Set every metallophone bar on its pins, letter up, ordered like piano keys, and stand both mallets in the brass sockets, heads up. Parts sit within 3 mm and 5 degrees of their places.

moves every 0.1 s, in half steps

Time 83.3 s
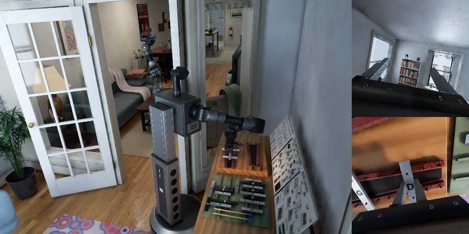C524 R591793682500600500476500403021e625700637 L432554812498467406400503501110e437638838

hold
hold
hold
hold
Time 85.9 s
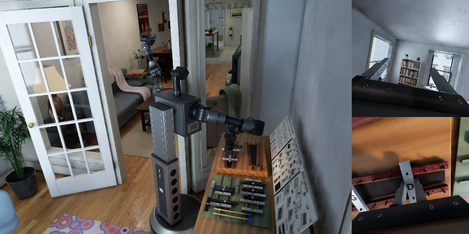C524 R592798681502600500476500403021e624703637 L432554812498467406400503501110e437638838

hold
R496502498500500500510
R496502498500500500507
hold
hold
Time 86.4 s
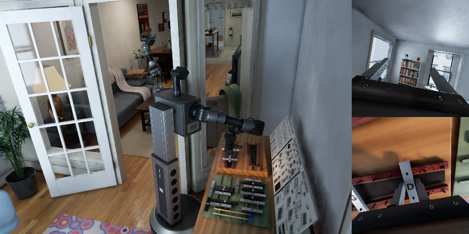C524 R591798681502600500476500403028e624703637 L432554812498467406400503501110e437638838

R498498499
R496478498
R497450497
R510438478
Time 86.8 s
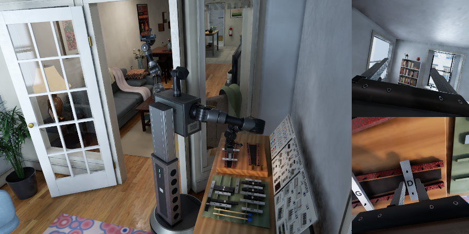C524 R591792681502600500476500403028e624701637 L432554812498467406400503501110e437638838

R527442455
R543464427500502500500
R554488408501504503500
R561504398
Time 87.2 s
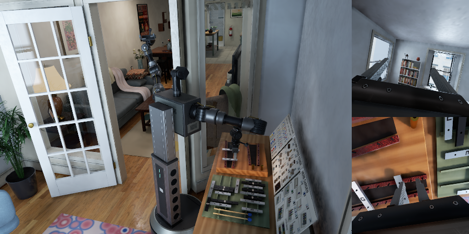C524 R601785666500600500474500403028e620692617 L432554812498467406400503501110e437638838

R564508397500504500500
R562506401
R562506401500504500504
R561506402
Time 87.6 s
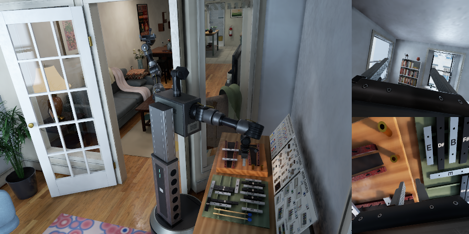C524 R613787647500600500472500404031e606687594 L432554812498467406400503501110e437638838

R560508400500502500500
R559518403500502500500
R554530413
R539546437501502498500
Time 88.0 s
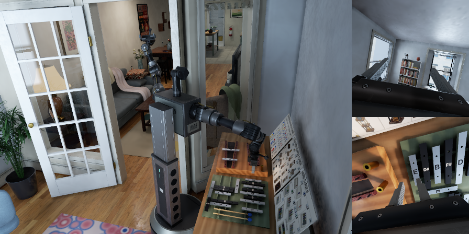C524 R625791628499600500471500404032e598683585 L432554812498467406400503501110e437638838

R520558465
R505546489
hold
hold
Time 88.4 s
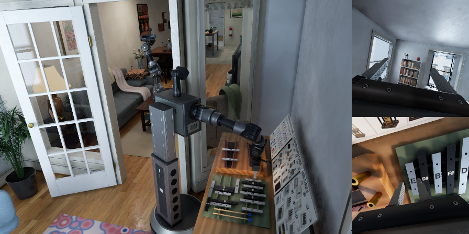C524 R627798626500600500470500405032e599685586 L433554812498467406400503501110e437638838

hold
R496502498
R495506498500500500496
R490514498
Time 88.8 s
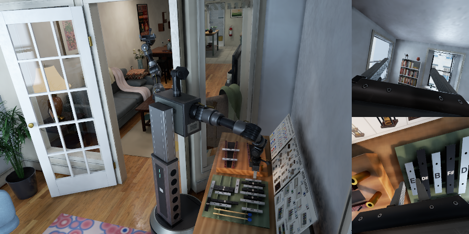C524 R626798626500600500470500405028e599685586 L432554812498467406400503501110e437638838

R486520498
R483522494
R486520496
R491522496
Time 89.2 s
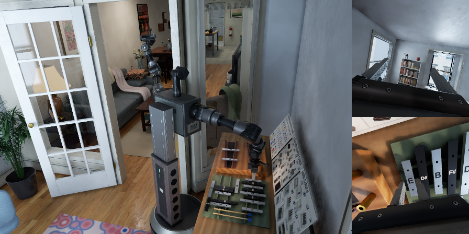C524 R624802625500600500470500405028e600686587 L432554812498467406400503501110e437638838

R496524498
R498524499
R498522499
R496520498
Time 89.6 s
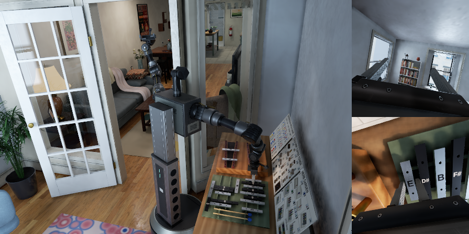C524 R624806625500600500470500405028e601688589 L433554812498467406400503501110e437638838

R498518499
R498516499
R498512499e523508526
Re517506521
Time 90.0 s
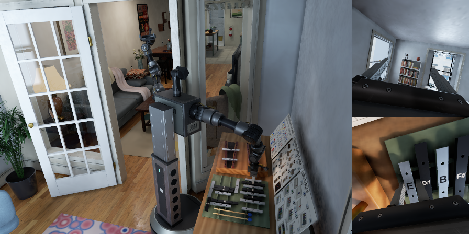C524 R623809625500600500470500405028e603689591 L432554812498467406400503501110e437638838

hold
hold
R496502498500500500484
hold
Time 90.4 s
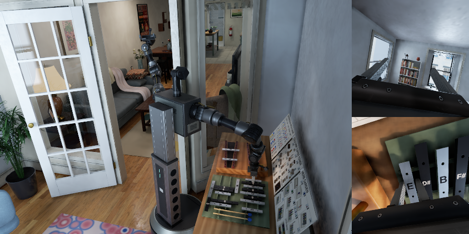C524 R623809625500600500470500405028e603689591 L432554812498467406400503501110e437638838

hold
hold
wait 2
R498488499
R498460499
